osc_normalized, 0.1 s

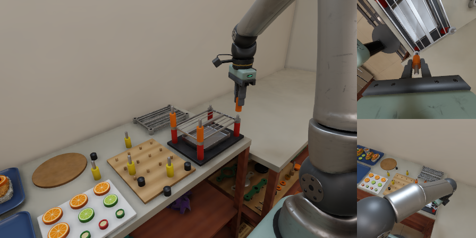R 398 -214 161, 0 0 -100, 87 -50 -1, 20. Base. Camera 0 391 471, 69 -55 -47, -65 -76 -5

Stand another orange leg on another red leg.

[-0.001, -0.001, -0.046, 0.000, 0.000, 0.000, 1.00, 0.000, 0.000, 0.000]
